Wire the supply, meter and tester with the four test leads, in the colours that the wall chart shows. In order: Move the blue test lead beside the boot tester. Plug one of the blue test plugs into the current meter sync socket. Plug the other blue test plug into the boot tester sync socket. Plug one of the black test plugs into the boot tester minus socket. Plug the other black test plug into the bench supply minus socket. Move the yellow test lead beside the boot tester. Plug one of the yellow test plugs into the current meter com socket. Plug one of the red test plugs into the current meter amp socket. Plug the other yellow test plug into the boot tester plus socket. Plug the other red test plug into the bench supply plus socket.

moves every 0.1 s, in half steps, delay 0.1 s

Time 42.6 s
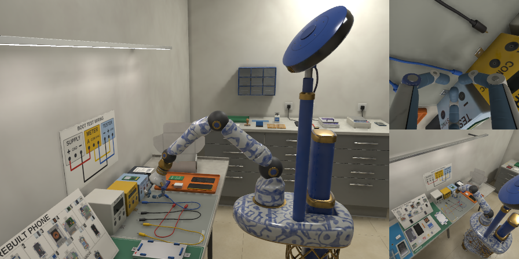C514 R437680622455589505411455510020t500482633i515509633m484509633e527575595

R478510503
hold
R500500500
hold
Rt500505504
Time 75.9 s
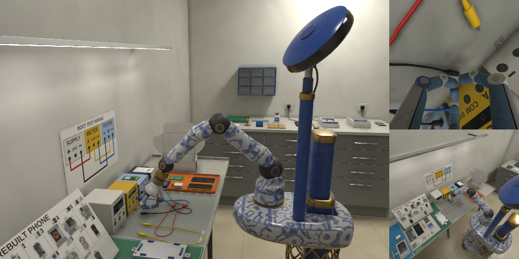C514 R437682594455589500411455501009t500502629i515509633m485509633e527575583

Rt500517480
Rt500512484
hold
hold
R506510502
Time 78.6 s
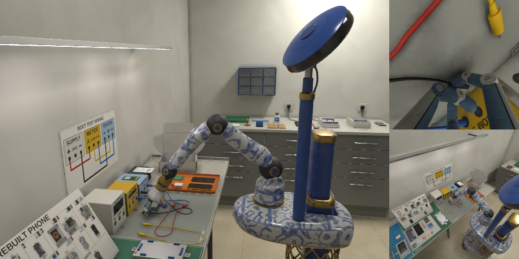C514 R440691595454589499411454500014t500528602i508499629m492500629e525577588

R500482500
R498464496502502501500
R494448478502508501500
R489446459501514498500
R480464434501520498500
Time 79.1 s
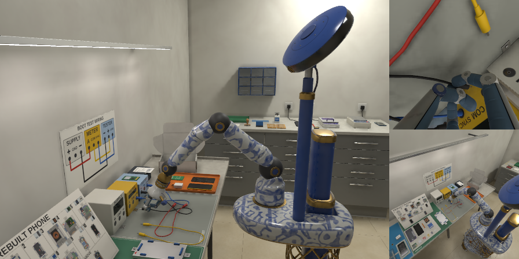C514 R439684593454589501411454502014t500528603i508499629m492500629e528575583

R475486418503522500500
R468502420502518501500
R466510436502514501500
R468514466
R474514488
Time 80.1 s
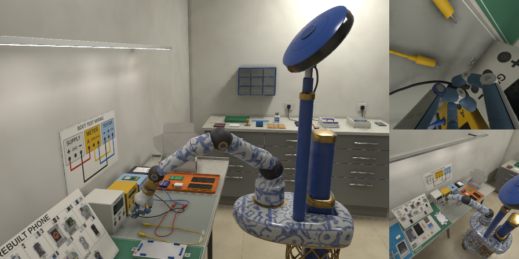C514 R429682574455589510413454518014t500528603i508499629m492500629e526586559

R488500506
R484500508500500497500
R484500508
R487500507
R490502507
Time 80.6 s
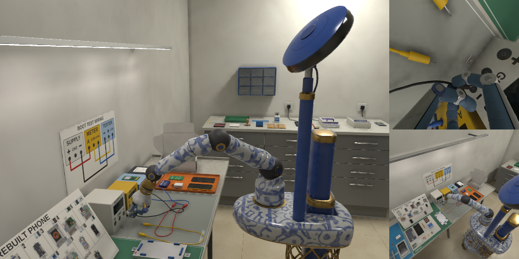C514 R426683575456590509412455518014t500528603i508499629m492500629e524588561

R491500506
R490498503
R488494503
R484492505
R481494505
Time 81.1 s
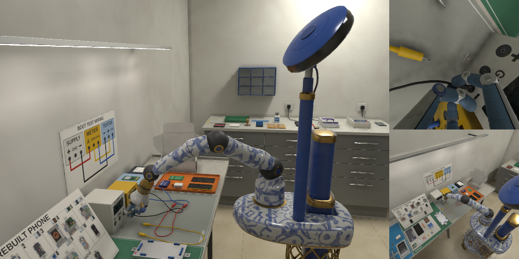C514 R423682576457590509412456518014t500528603i508499629m492499629e522590562

R479498504
R476500505
R475498506
R475498506
R474500508i484506492m510504496
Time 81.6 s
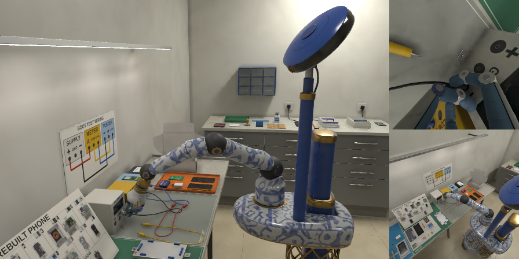C514 R419682577457590509412456518016t500528603i508494626m491494626e520593563

R475500506i490504496m510504496
R481500505t500500498
R494500505t500499496
R506500502t500498497m511507498e507492490
R516500499
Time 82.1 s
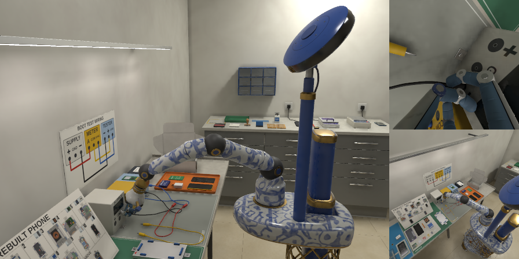C514 R418682577456589509412455518020t500528601i508490624m491490624e519594563

R521502499
R516502499
Rt500502502
Rt500502503m510498493
Rm510499493
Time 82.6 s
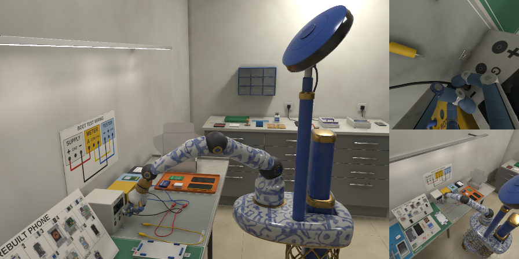C514 R421682577456589509412455518013t500526600i508499628m492499629e521591562

Rt500490514i500503504m500503504
Rt500463529i505507505m495507505
R504496501t500459527i510511505m490511505
R506486499i510512503m491511503
R512474497t500476509i506510501m496507500
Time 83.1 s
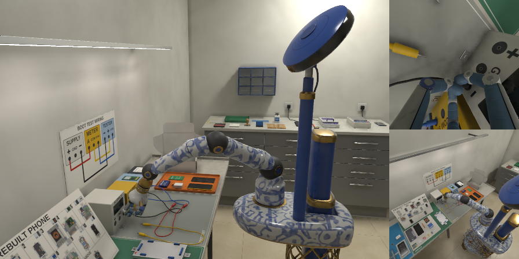C514 R422681576456589509412455518003t500502624i513504633m487504633e522590561

R524462491t500483505i500502499m500501499
R542454484t500491503i498498499m502498499
R564476476t500501500i497497499
R577504468500500500500t500505499
R573526467t500505499
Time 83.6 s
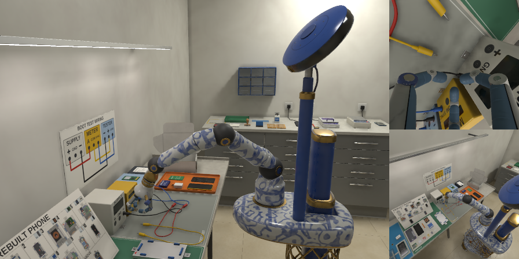C514 R431673573456589509412455518024t500477634i516510633m484509633e530581559

R558536474500500500500i500499500
R534538485
R516532495
R506520499
hold
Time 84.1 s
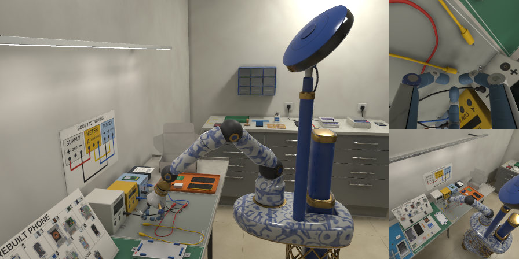C514 R444681568455589509413455517020t500482633i516509633m485509633e536577556

hold
R500498500
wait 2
Rt500511506
Rt500517500
Rt500522489
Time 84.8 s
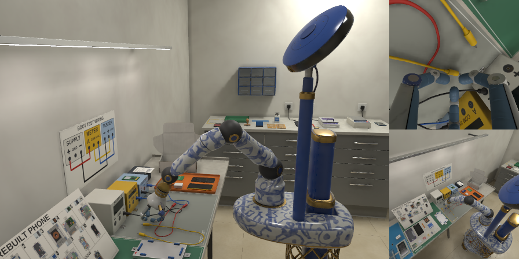C514 R444682568456589509413455518018t500484635i516509633m485509633e536577555

Rt500524484
Rt500522482
Rt500519480
Rt500515481
hold
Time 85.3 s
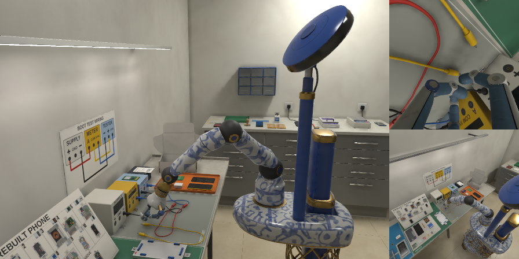C514 R444682568456589509413455518021t500519615i516509633m485509633e536577555

hold
R507512500
R513524500
R516528499
R514526498
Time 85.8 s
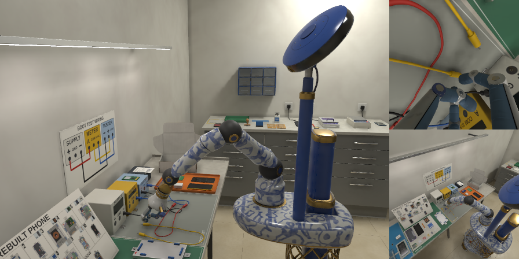C514 R445685568456589509413455518027t500528602i516509633m485509633e536578555

R510524500
R504518501
R500514500
R500510500t500500499
Rt500500499
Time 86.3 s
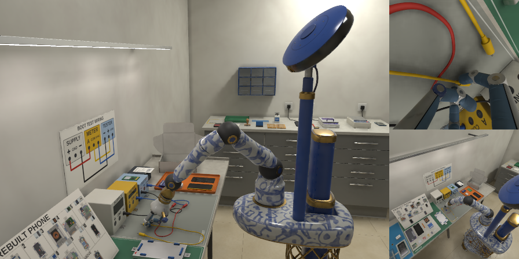C514 R447691567456589509413455517027t500528602i516509633m485509633e534579555

Rt500500499
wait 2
Rt500500501i491495502m508495502
Rm512493495
Ri488493494m512492493
Ri488492489m514492488
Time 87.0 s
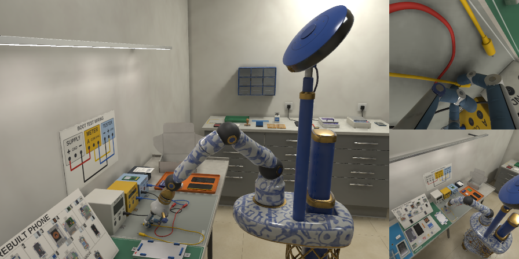C514 R447691567455589509413455518019t500528602i511507635m490506634e534579556

Ri489493490m514494487
Rt500500499m516497486
Rt500500498m518501486
Rm518503486
Rm518503487
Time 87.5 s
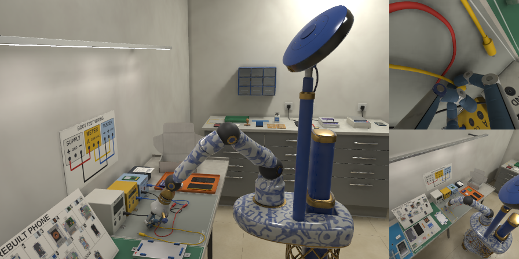C514 R447691567456589509413455518014t500528601i509503631m493498628e534580556

Rt500500501m515502489
Ri488496493
hold
R500498500
R500482500
R499462504
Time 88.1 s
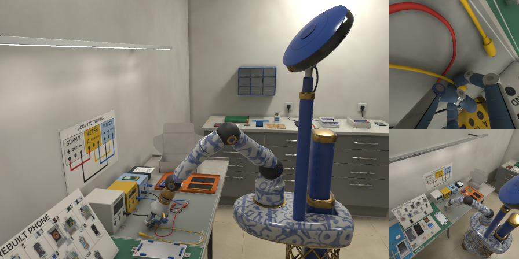C514 R447691567456589509412455518014t500528602i510503631m494499628e534580556

R496446522
R492440544
R487456573
R484476593
R480494603e475496566
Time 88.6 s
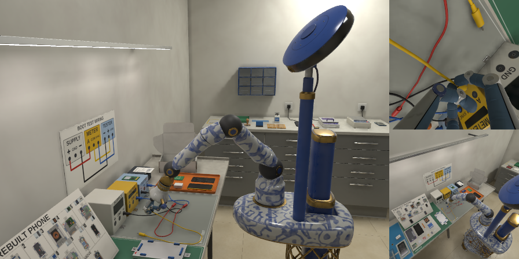C514 R445679579456589509413455517014t500528601i510503631m494499628e537573562

R475504599e470504565
R469514584e465516556
R463518565e463524545
R465518539e469526527
R471514518e476522512
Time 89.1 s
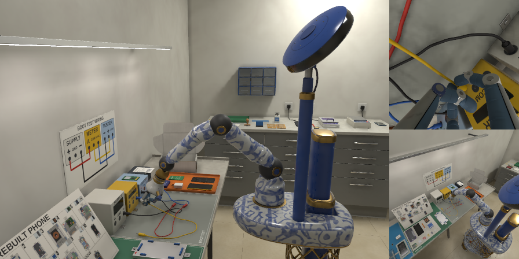C514 R437681601456589509412455518014t500528602i510503631m494499628e528575577

R485510503e488514503
R496504499e497504500
R500498500499498502500
hold
hold
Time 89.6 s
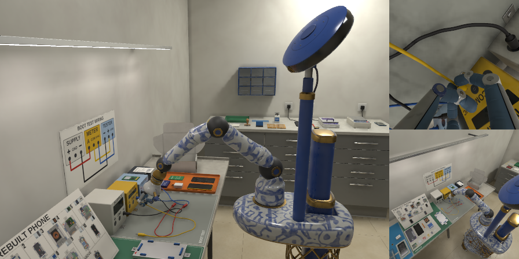C514 R434683602455589508413455517014t500528601i510503631m494499628e525578579

R501496498
R508482499
R518464503
R529452527500496500500
R537450554500490500500
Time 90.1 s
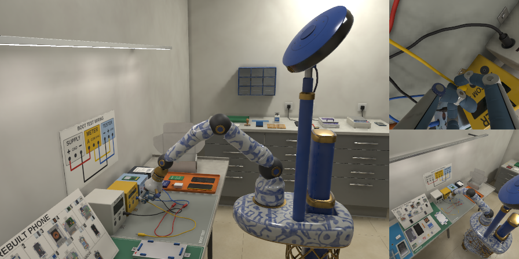C514 R437677602455589508413454516014t500528602i510503631m494499628e527575580

R538466582500486500500e529464565
R534484597500482500500
R531496604500480497500
R530504606498480499500
R529522600500480500500
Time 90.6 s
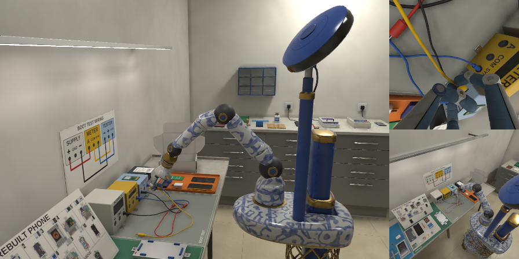C514 R446672626455589502411455503014t500528601i510503631m494499628e534568598

R526542591500482500500
R518562562500486500500
R510574533500490500500
R503564512500494500500
R500544503
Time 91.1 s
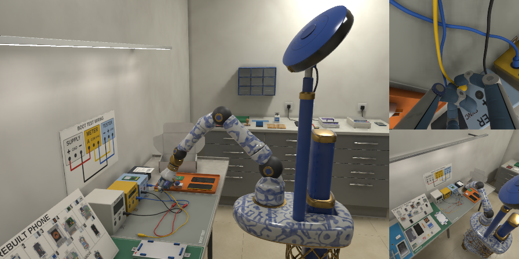C514 R450686643455589496411455491014t500528602i510503631m494499628e533574619

R501522498
hold
hold
hold
R499488502500508500500t500491511i496501502m499504505
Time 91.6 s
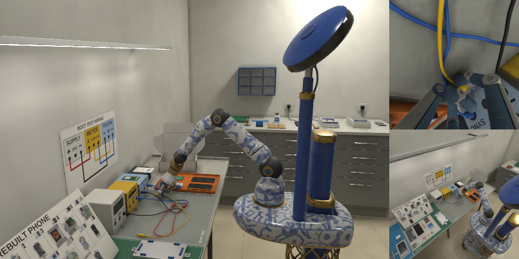C514 R451690643455589496411454491014t500528601i510503631m494499628e531577622

R496474502500518500500t500465529i501504502m493508506
R492466501500530500500t500456529i505507501m488512505
R489466502500538500500i507506499m488512502
R488476503500532500500t500481508i504503499m492510500
R490488503500522500500t500494501i502500500m494506500
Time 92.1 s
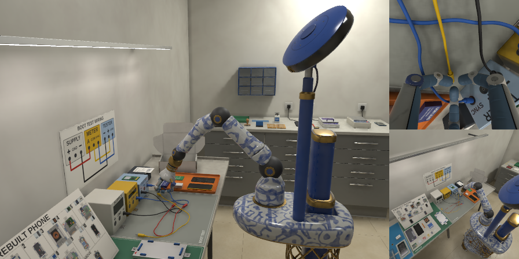C514 R449683643455589506412454511019t500486632i515510633m483510634e531574613

R495496504t500498500i500499500m501499499
Rm504496499
hold
Rm503497500
Rt500505504
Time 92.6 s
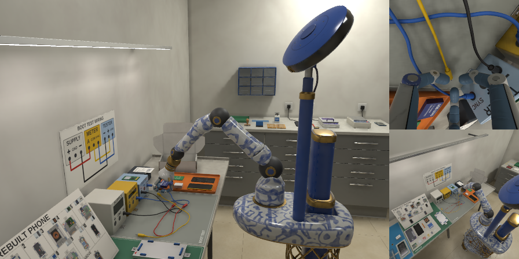C514 R448682644455589508413454517021t500482633i516509633m484510633e529574609

Rt500513504
Rt500519495
Rt500524485
Rt500523483
Rt500520481
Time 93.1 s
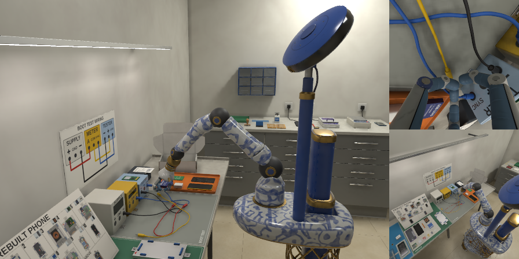C514 R448682644455589508413454517012t500506626i516509633m485509633e529574609

Rt500518480
Rt500513484
hold
hold
R500496500500512500500
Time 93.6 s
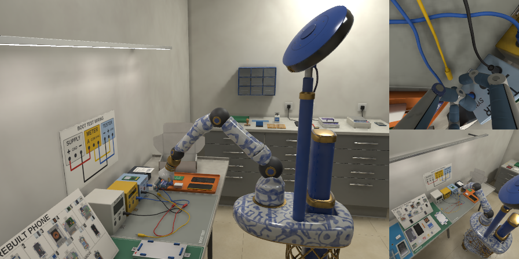C514 R448682644455589508413454517027t500528603i516509633m485509633e529574609

R500492497501524498500
R500492497501538498500
R500494497501548498500
R500496500503558500500t500499499e469532396
R500498500503564500500
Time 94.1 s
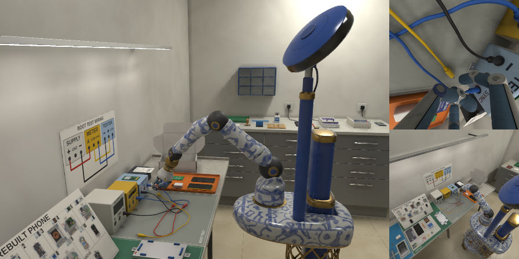C514 R448681644461590521422455543027t500529602i516509633m485509633e526575597

R498500499502560501500
R497502500502550501500
R497504500503536500500
R498506499503524500500
R500504500502512501500t500501501
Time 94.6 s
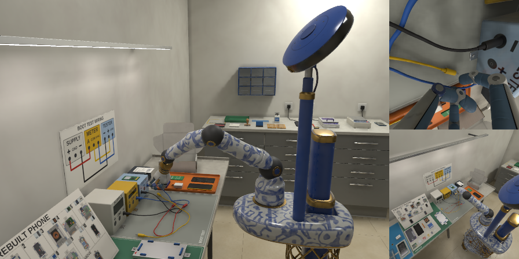C514 R448682645474589537448455573026t500528601i516509633m485509633e519587576

R502500501500504500500
hold
R500500500
R501502498t500500499
R508512493
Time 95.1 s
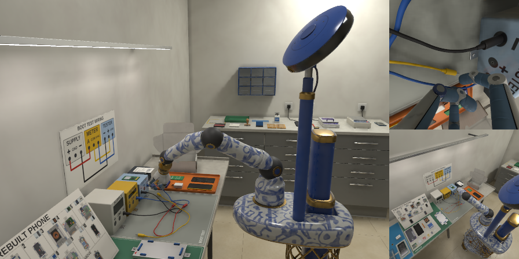C514 R448682644475589538451455574027t500529602i516509633m485509633e518589574

R513522487500498500500t500499499
R515528484
R514528485500498500500
R509524492t500500501
R504520498
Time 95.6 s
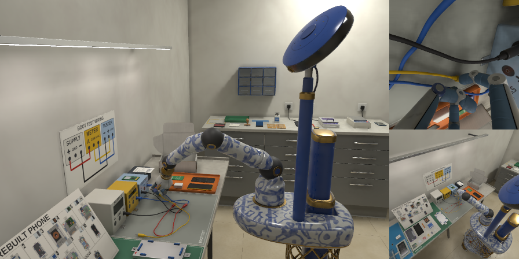C514 R451688641475589537450455574027t500528601i516509633m485509633e519589572

R501514498
R500510500
R500504500
Rt500500499
hold
Rt500500499
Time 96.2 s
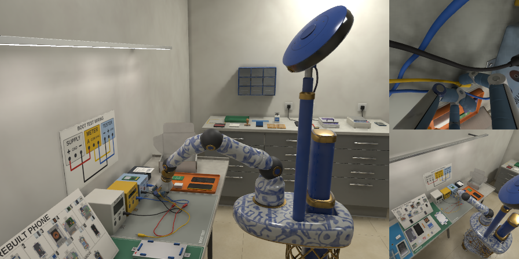C514 R451691641475589537450455574027t500528602i516509633m485510633e518590573

Ri492495502m508494502
Ri490494499m510493498
Rt500500501i488493494m512492493
Rt500500502i486492488m513490489
Ri485493487m513489487
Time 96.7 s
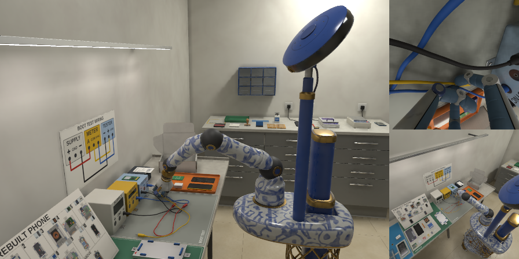C514 R451691641475589538450455574016t500528601i509503632m491506633e518590573

Ri485496487m513490487
Ri483499486m513492487
Rt500500499i483501487
Rt500500498
Ri484503489
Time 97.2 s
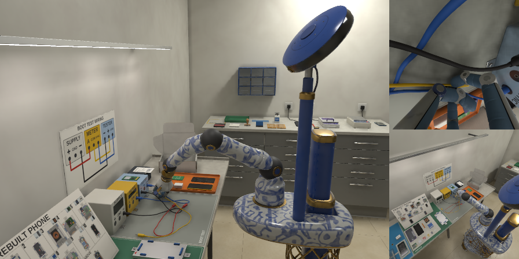C514 R451691641475589537449455574014t500528602i507498628m491501630e518590573

hold
hold
R507480498500498500500
R510458493500494500500
R512442474500484500500e537452488
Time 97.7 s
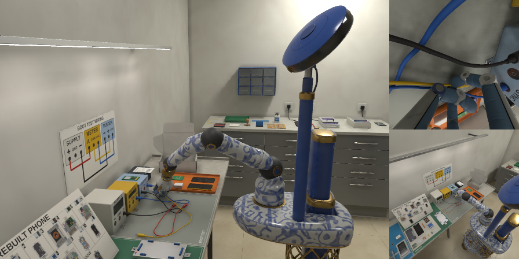C514 R452688641474589537449455573014t500528601i507498628m491501629e519589572

R510440454500472500500e548444486
R501454430500462500500e549444492
R491474416500456500500
R485492408500452500500
R480502407500452500500
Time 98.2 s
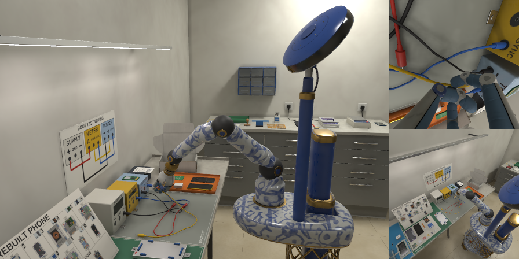C514 R452677624463589528429454553014t500528601i507498628m491501629e530576571

R472506408498452499500
R461510415498454499500
R447516437497460500500
R438522463499470502500
R443520486499484502500
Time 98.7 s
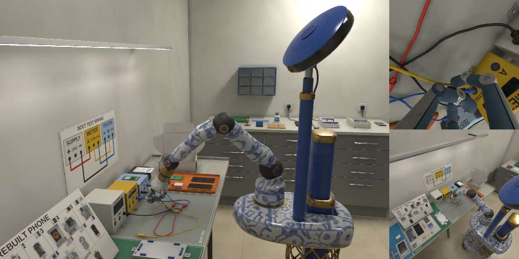C514 R442680603456589511414454521014t500528601i507498628m491500629e531573575

R458514498
R479506504498498499500
hold
R500500503499500502500
hold
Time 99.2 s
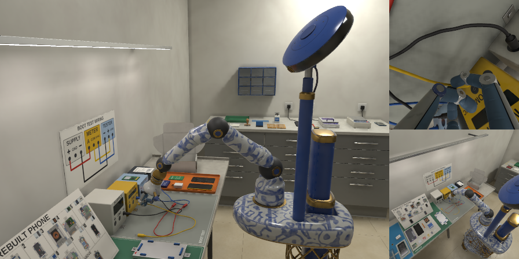C514 R434683602456589509412455517014t500528601i507498628m491500629e525579577

R500500500
hold
R496498502
R492496507
R490496510
R490496510500502500500
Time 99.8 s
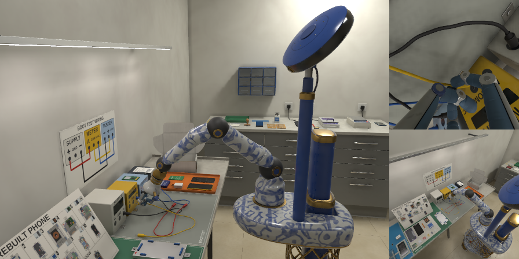C514 R433682602455589509413454517014t500528601i507498628m491500629e524579578

R491498508
R491498508
R491500508
R491502508
R491500506
